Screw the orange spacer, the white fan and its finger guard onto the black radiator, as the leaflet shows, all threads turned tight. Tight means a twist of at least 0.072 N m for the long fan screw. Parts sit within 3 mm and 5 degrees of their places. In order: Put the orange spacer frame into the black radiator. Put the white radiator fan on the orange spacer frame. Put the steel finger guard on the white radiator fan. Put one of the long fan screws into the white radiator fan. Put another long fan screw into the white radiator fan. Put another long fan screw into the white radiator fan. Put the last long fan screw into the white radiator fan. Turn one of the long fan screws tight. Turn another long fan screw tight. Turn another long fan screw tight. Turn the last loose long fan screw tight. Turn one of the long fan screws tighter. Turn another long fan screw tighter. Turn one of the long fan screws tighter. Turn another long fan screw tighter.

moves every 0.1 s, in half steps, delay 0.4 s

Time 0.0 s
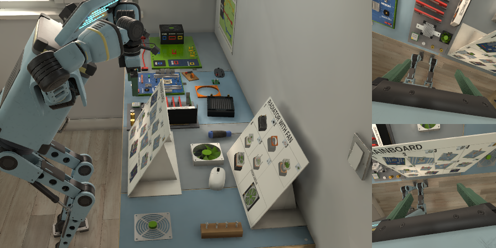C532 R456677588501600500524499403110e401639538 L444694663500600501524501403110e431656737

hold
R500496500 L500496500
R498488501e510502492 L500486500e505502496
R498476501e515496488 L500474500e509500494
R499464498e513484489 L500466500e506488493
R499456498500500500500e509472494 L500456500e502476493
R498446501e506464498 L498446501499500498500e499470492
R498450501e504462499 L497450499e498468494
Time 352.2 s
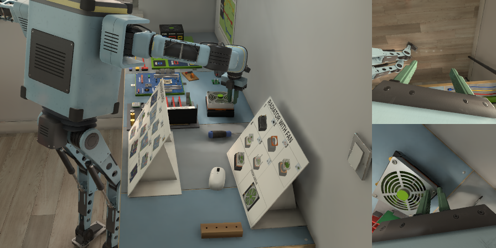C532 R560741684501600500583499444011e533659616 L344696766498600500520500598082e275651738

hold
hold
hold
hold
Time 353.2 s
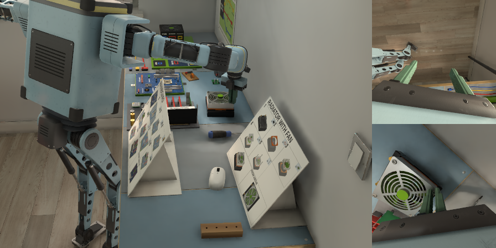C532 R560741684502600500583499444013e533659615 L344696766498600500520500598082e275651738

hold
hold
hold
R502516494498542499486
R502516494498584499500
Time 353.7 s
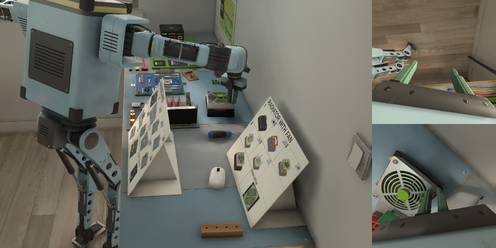C532 R559741684501600501583499444014e533659615 L344697766498600500520500598082e274651738

R502516494500600500500
R501516496500602500500
R501516496500604500500e501500503
R501516496498596499500
R499516496498560499500
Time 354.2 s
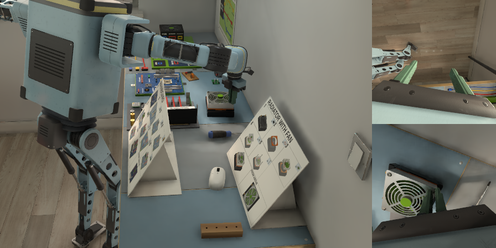C532 R559741683501600501555500416008e533659615 L344696766498600500520500598082e275651738

R499516496500522500500
hold
hold
R502502501
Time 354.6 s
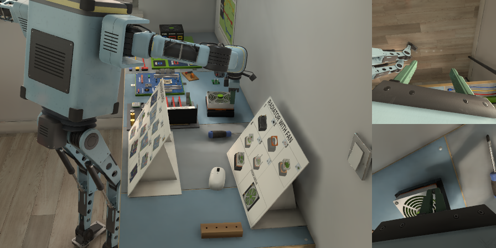C532 R560741684502600500488500401008e533659615 L344696766498600500520500598082e275652738

hold
hold
hold
R500500500500500500500
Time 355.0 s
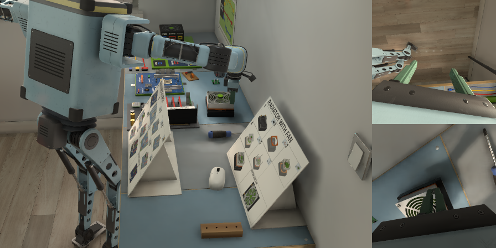C532 R560741684502600501484501401008e533659615 L344696766498600500520500598082e275652738

hold
hold
hold
R500500500500500500510
R500500500500500500506
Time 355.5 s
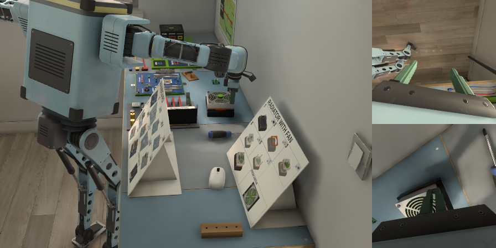C532 R560741684501600500484501401008e533659615 L344696766498600500520500598082e275652738

hold
hold
hold
hold
R499508497500540500486
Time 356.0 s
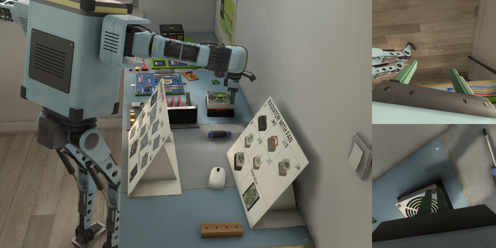C532 R560741684501600500484501401014e533659615 L344696766498600500520500598082e275652738

R499514496500582500500
R499516496500596500500
R499516496500596500500
R499516496499596502500
R497516497499590502500
R497516497500556500500
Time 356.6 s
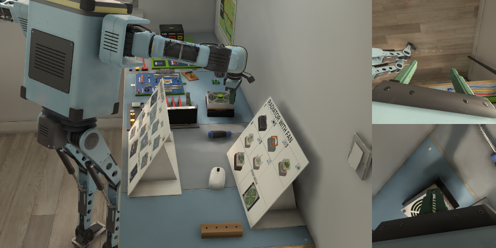C532 R560741684502600501456501410008e533659615 L344696766499600500520500598082e275652738

R498516499500520500500
R498516499
hold
R502502501
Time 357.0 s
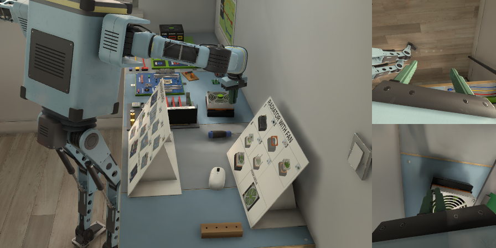C532 R560741683501600500408501460008e533660615 L344696766498600500520500598082e275652738

hold
hold
hold
R500500500
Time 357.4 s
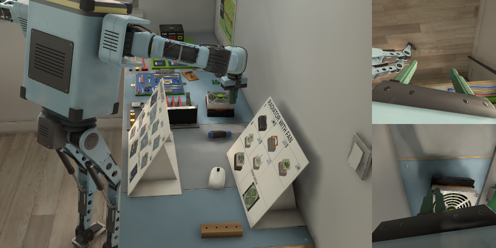C532 R560741683502600501405502468008e533660614 L344696766498600500520500598082e275652738

hold
hold
hold
R500500500500500500510
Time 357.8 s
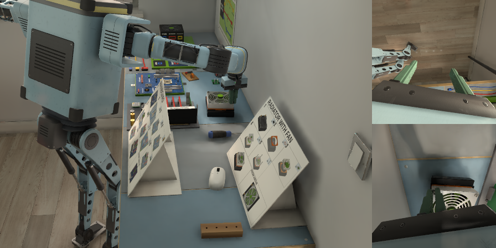C532 R560741683501600500405501468008e533660615 L344696766499600500520500598082e275652738

R500500500500500500506
hold
hold
hold
hold
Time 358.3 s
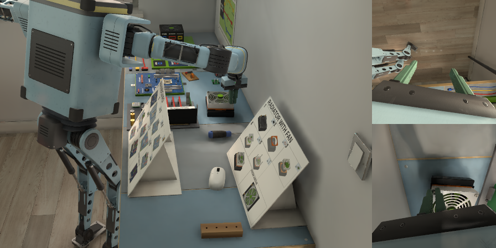C532 R560741683501600500405501468015e533660614 L344696766498600500520500598082e275652738

R500508500500542500486
R498514499500582500500
R498516499500596500500
R500516500500598500500
R500516500500598500500
R502516501500592500500
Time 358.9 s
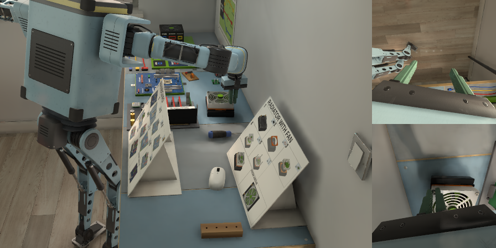C532 R560741683501600500402501480009e533661614 L344696766498600500520500598082e275652738

R504516501501558498500
R504516499501522498500
hold
hold
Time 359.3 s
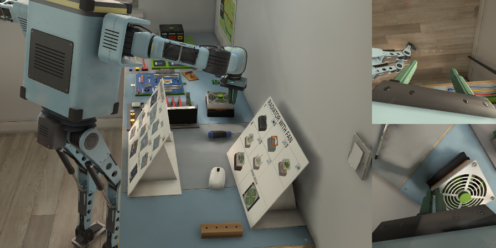C532 R559741683501600500413501550008e533661614 L344696766499600500520500598082e274652738

R504508499498500499510
R504502499498492499506
R504500499501454498500e502492501
R499500504500412500500
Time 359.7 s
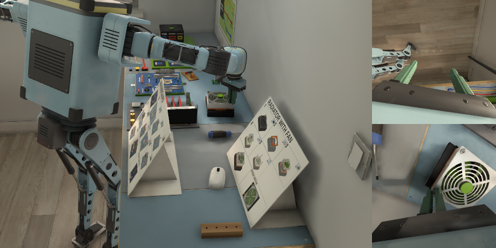C532 R559741683501600501429500570008e532662614 L344696766499600500520500598082e275652738

R498500499500394500500
R500500500500390500500
R501502498500390500500
R500502500500396500500
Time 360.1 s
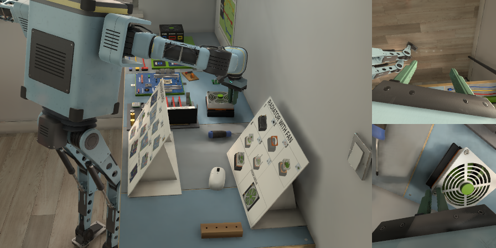C532 R560741683501600500419501559014e533661614 L345696766498600500520500598082e275652738

R500500500500436500500
R501500498500478500500
hold
hold
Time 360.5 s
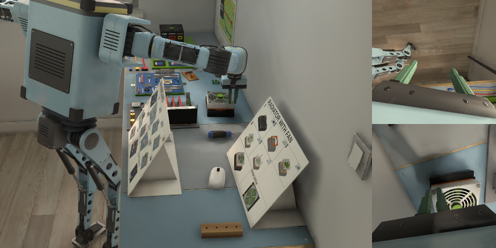C532 R560741683501600500402501482014e533661614 L344696766498600500520500598082e275652738

R499500502500500500486
hold
R500500500
hold
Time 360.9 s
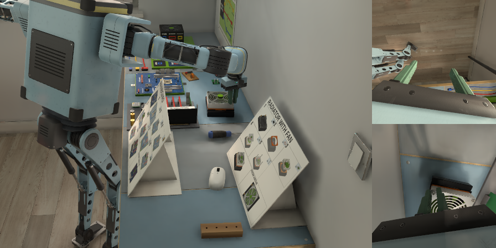C532 R560741683501600501411501454014e533661614 L344696766498600500520500598082e275652738

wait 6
R500502500500508500500
R500502500500520500500
R500502500500526500500
R500502500500528500500
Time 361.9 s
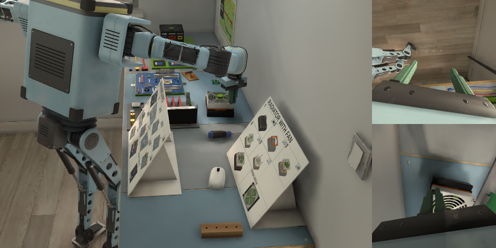C532 R560741683501600501411501454008e533661614 L344696766498600500520500598082e275652738

R500500500500528500500
R500500500500522500500
R500500500500514500500
R500500500500496500500
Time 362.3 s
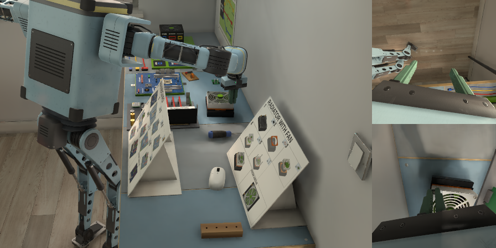C532 R560741683501600501406501465007e533661614 L344696766498600500520500598082e275652738

hold
hold
hold
hold
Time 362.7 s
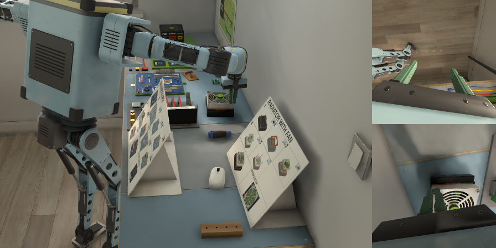C532 R560741683501600500402501481008e533661614 L344696766498600500520500598082e275652738

R500500500500500500510
R500500500500500500507
hold
hold
hold
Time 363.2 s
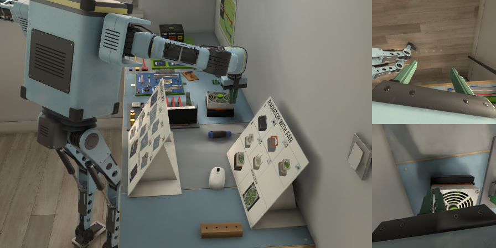C532 R560741683501600500403501477008e532661614 L344696766498600500520500598082e275652738

hold
hold
R500500500500498500500
R500500500500496500500
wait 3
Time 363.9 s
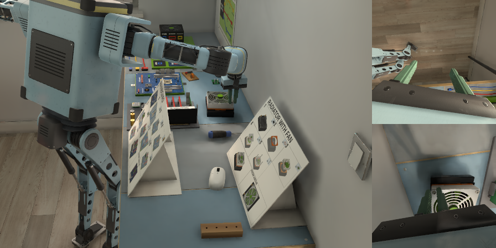C532 R560741683501600500403501477015e532661614 L344696766498600500520500598082e275652738

hold
hold
R500500500500500500485
hold
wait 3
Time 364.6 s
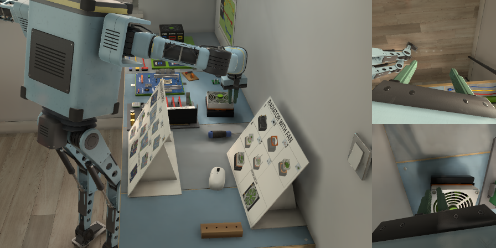C532 R560741683501600500403501475015e532661614 L344696766498600500520500598082e275652738

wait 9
R500500500500504500500
R500500500500512500500
R500500500500518500500
R502500501500518500500
R500500500500496500500
hold
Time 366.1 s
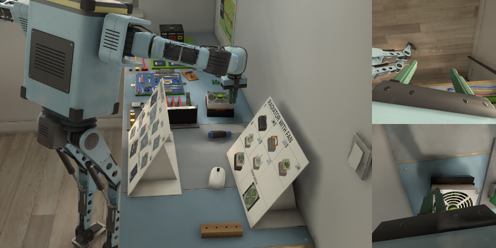C532 R560741683501600500403501476008e532661614 L344696766498600500520500598082e275652738

hold
hold
hold
R500500500500500500510
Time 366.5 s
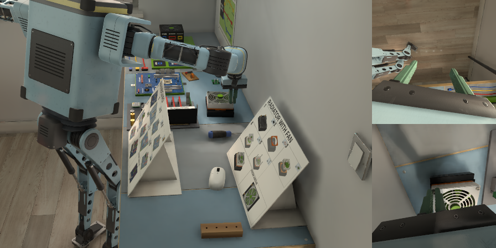C532 R560741683501600500401501483007e532662614 L344696766498600500520500598082e275652738

R500500500500500500507
hold
hold
hold
R500502500500534500485
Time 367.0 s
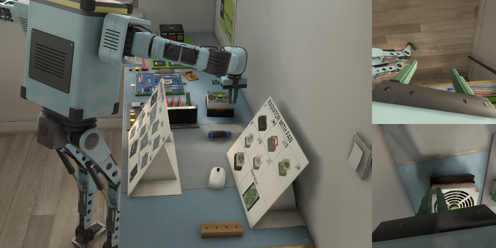C532 R560741683501600500402501481016e532662614 L344696766498600500520500598082e275652738

R500504500500566500500
R500504500500578500500
R500504500500578500500
R502504501500578500500
R502504501500574500500
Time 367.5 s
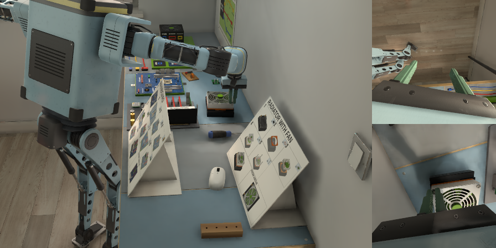C532 R559741683501600500400501498008e532662614 L344696766498600500520500598082e275652738

R503504499500548500500
hold
hold
hold
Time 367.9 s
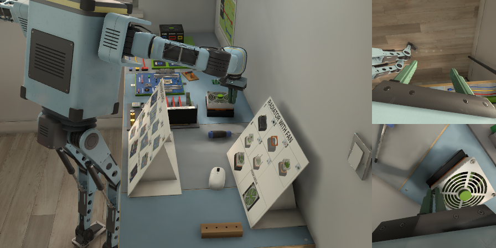C532 R559741683501600500415501553008e532663614 L344696766498600500520500598082e275652738

R500500500500500500500
hold
hold
hold
R500500500500500500518
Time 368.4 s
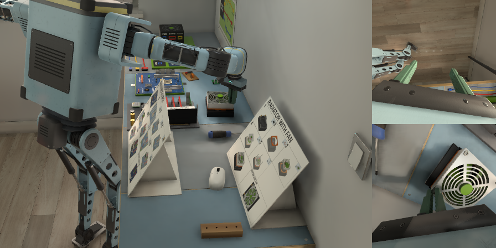C532 R559741683501600501423500564008e532663614 L344696766498600500520500598082e275652738

hold
hold
hold
R502498501500484500500
R502494501500444500500
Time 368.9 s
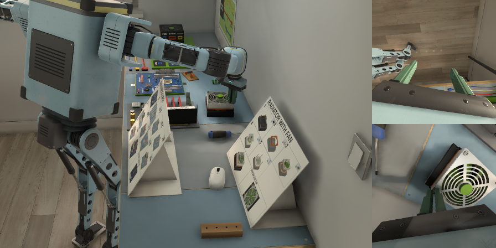C532 R559741683501600501424500564014e532663613 L344696766498600500520500598082e275652738

R502490507500410500500
R500490523500398500500
R499494540500398500500
R497498550500398500500
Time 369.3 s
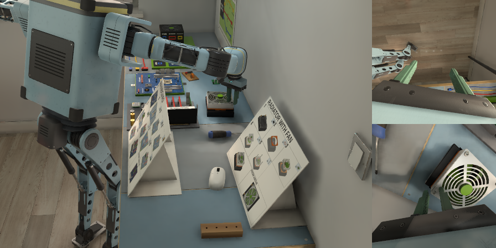C532 R559741683501600501421500561026e532663614 L344696766498600500520500598082e275652738

R500498553500396500500e503502552
R500498555500396500500e502500554
R499500557501398498500e500502555
R498502554500398500500
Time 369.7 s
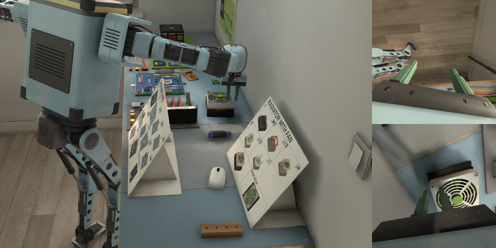C532 R559739688501600500400501493026e533663617 L344696766498600500520500598082e275652738

R500500553500396500500
R499506546500396500500
R500508536501396498500
R500512519501396498500
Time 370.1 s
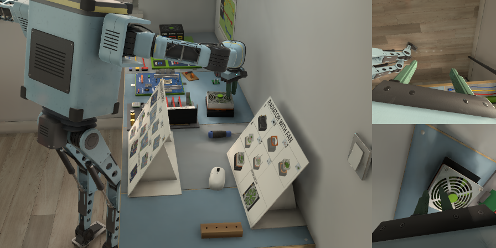C532 R559739700501600500434500425026e533664629 L344696766498600500520500598082e275652738

R501512504500414500500
R500506500500454500500
R500502500500486500500
hold
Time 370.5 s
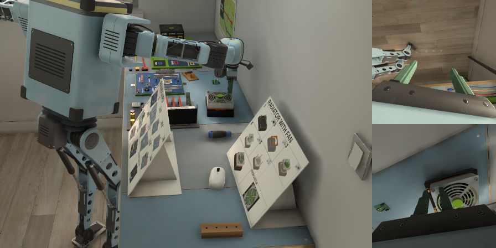C532 R559739710501600500507500400026e532666639 L344696766498600500520500598082e274651738

hold
hold
R501500496500500500490
R502500494
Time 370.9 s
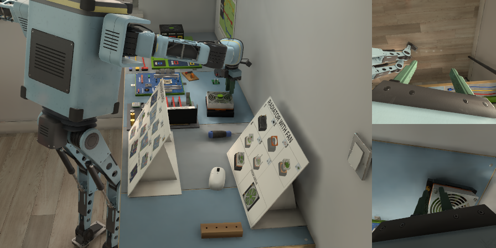C532 R559741711501600500546499411025e531666641 L344696766498600500520500598082e275651738

hold
R501500498
hold
hold
hold
